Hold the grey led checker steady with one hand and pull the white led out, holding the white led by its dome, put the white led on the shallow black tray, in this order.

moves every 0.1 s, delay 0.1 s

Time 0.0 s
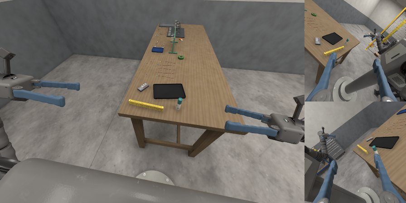C550 R566589304416528546553537576124e620616204 L425571317593534512525462411124e369614257

hold
R494502506500502499500 L503504505
R486504515499504497491 L507509513501499502495
R474507527497508495500 L513516523502498503500
R466509537496511494475 L517521532503497505487
R459509542496513493500e508500544 L520524537504496505500
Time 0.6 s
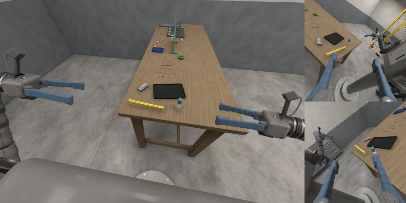C550 R560591311420532550559536572110e621616208 L429574322592536513527464411114e370614258

R456508545496514492476e505500555 L521525540504496505488
R456507545496515492500e501501566 L521525541504496505500
R456506544496515492475e494501574 L521525542504496505487
R456505544497515492500e485501580 L521525542504495505500
R455504544497514492475e476499584 L521524542504495505488e512505520
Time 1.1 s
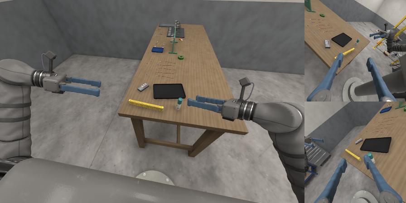C550 R541595330436545562577533555054e623616233 L438585340588542520534471410081e371614265

R461503538497512493500e476494575 L518520536504496505500e511505518
R470502529498510495500e483489558 L514515528503497504500
R478501521498507496500e493482543 L510511520503497503500
R481501518499506497500e510462539 L508510517502497502500
R481501517498505497500e525437541 L508510516502498502500
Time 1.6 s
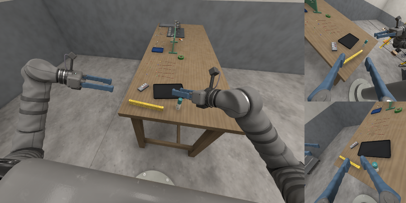C550 R526596345451552570587527541034e615613262 L445593353585547525539478411069e375615273

R483502516498505497496e530416542 L508509516502498502497
R485503515498505497500e524407540 L508508515
R487503515498505498500e514405538 L507508514502498501500
R488503515498504498500e502407534 L507508514501498502500
R488503515498504497500e492413532 L507508514502498502500
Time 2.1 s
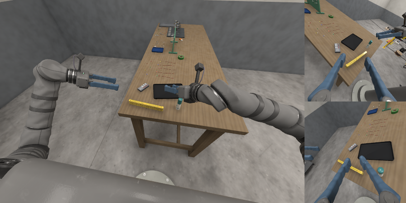C550 R518597352459555572591524534030e624580281 L449597360583548528542481411066e378616276

R488502515498504497500e483426529 L506508514
R483503519497506496500e469441532 L509511517502498502500
R473505529496509495500e451458541 L514516526502497503500
R464507538496512493500e433471548 L518522535503497505500
R458508543495513492500 L520525539504497505500
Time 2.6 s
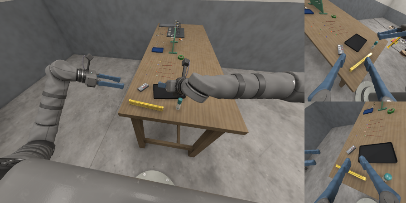C550 R510599362469560574595520523030e614550296 L453603369580551532545485412066e381617281

R457510543495514491500e418481540 L521527539504496506500
R457512543495514492500e413474532 L522528538504496505500
R459515543496514492500e410470523 L522530536504496505500
R461518544496514492500e411483516 L522532534504496505500
R466522542497513492500e418502511 L521533530504495505500
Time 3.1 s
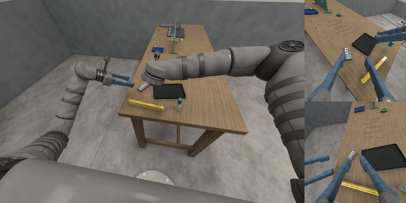C550 R492604381493568573600509501030e578539313 L463615385574555538550493413066e390618290

R473526536497511493500e431517506 L519532525504496505500
R482527527498508495500e449522503 L516527519503497504500
R490525519 L512522513
R496520512499502499500 L508516508
R499512506
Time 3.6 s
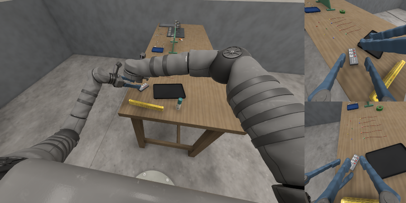C550 R483615395509571570599500487030e550544316 L470627395569557543553499415066e399622293

hold
hold
hold
R500506503500500500486 L503505502
R501513506 L507511505
R502523511501500501500 L511518507
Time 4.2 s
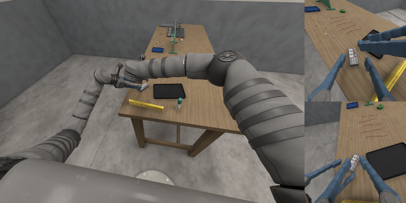C550 R482617396509571570599500487030e548546316 L471629395569557544554500416066e401622293

R503530514 L512522508501499500500
R503530515 L510522507
R502527514 L507520505
R502521511 L505516503
R502516508 L503512502e507504498
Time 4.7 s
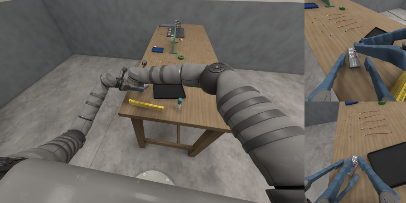C550 R484629402509571570599500487016e546556316 L476638398569557544554500416066e406625293

L501507501e505503499
R500504502 Le503502500
hold
L500500500500500500460
L500500500500500500460
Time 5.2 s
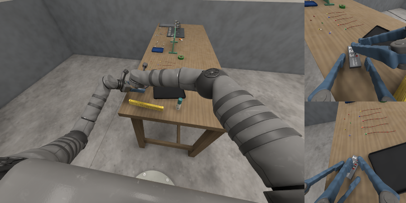C550 R484633404509570570599501487016e545560316 L476641399569557545554500416066e407626293

L500500500500500500460
hold
L500500500500500500460
L500500500500500500460
L500500500500500500490
L500501500500500500490
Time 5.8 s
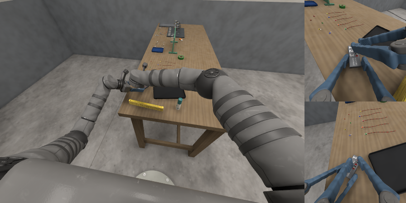C550 R484633404509570571599501487016e545560316 L476641399569557545554500416041e407626293

L500502500500500500490
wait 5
R501506504
R502512507
R502515508
R502512506
R501507504
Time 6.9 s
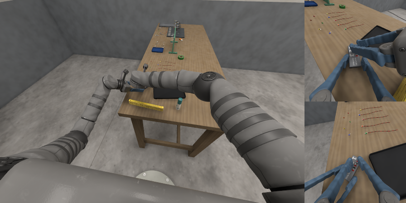C550 R484636406509571570599501487016e544562315 L476641399569557545554500416041e407626293

hold
hold
R500500500500500500484
hold
hold
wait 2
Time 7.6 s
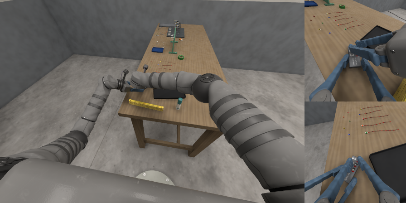C550 R485638407509570570599501487011e543564315 L476641399569557545554500416041e407626293

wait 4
R500499500
R500498500
hold
R500497500
hold
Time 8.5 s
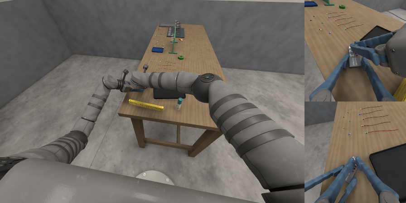C550 R485637407509570570599501487003e543564315 L476641399569557545554500416041e408626293

R500497500
hold
R500497500
R500497500
hold
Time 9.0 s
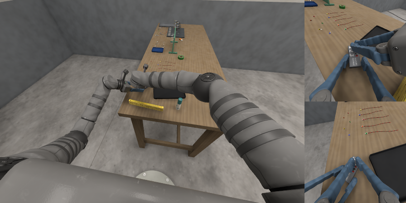C550 R485636407509570570599501487003e543563315 L476641399569557545554500416041e408626293

R500498500
R500497500
R500496500
R500495500
R500495500
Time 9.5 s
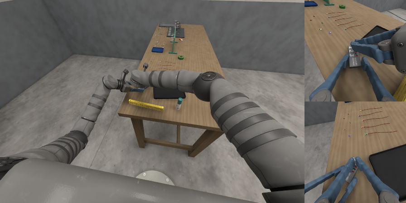C550 R485635407509570571599501487003e543562315 L476641399569557545554500416041e408626293

R500493500
R500491500
R500490500
R500491500
R500494500
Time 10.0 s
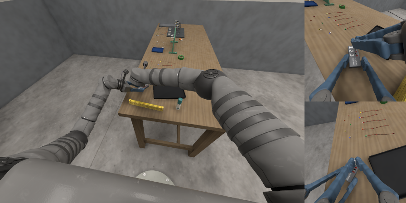C550 R485632407509570571599501487003e544560316 L476641399569557545554500416041e408626293

hold
hold
hold
R509497498499497500500 L500501500500500501525
R520493495497495500500 L500500500
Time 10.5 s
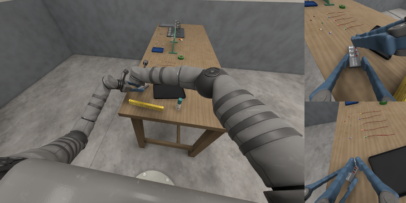C550 R485630407509570570599501487003e544559316 L476641399569557545554500416041e408626293

R536491491495491500500
R547492488494488500500
R555496486493486499500
R558500485492486499500
R558505485492486499500
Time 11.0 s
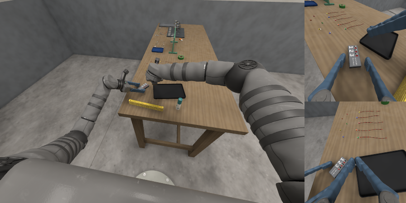C550 R503627402499575566600499503003e567553316 L476641399569557545554501416066e407626293

R556511486492486500500e561497483 L499498499
R548517488493488500500 L496491497
R538522490495491500500 L491481494
R524525493497494500500 L484467490
R514524496 L477456486e475488499
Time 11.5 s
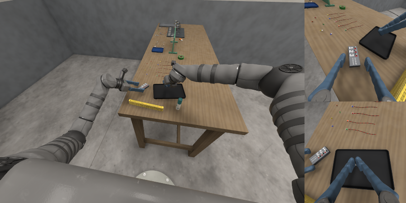C550 R524633397488581557598500521003e591553310 L474637398568557545554501416066e406625293

R506519498 L473450482e472486499
R502513499 L471450481e471484498
R501508500 L475457483e474485499
L480467487
L488481492
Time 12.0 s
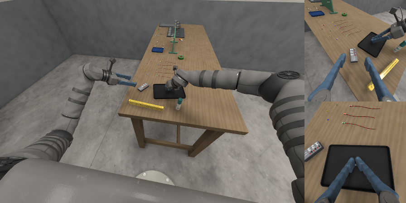C550 R526640396487582556597500523003e594558308 L463616390568558545555501416066e394619292

hold
L499498499
hold
hold
R500500500500500500526
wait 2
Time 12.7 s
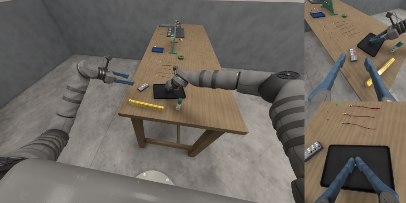C550 R526640396487582556597500523003e594558308 L461613389569557545554501416066e391617292

hold
hold
hold
R500494499
R500485497
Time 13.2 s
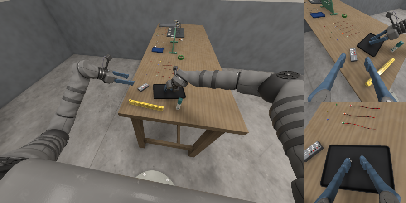C550 R526640396487582556597500523032e594558308 L461613389569557545554501416066e391617292

R501471494
R502458490
R503450487
R504446485
R503450485e512465490
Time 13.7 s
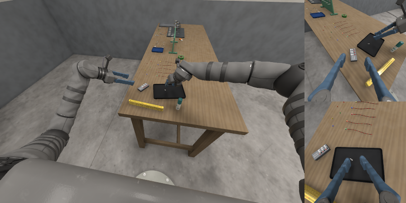C550 R527624392487581557597500523032e598549307 L461613389569557545554501416066e391617292

R503459486
R502473490
hold
R501496498
R500499500
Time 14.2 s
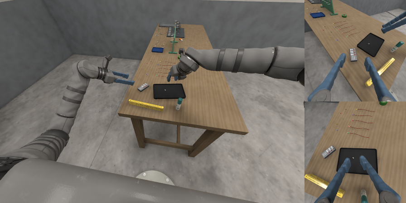C550 R528611388487582556597500523032e602538303 L461613389569557545554501416066e391617292

hold
hold
hold
hold
hold
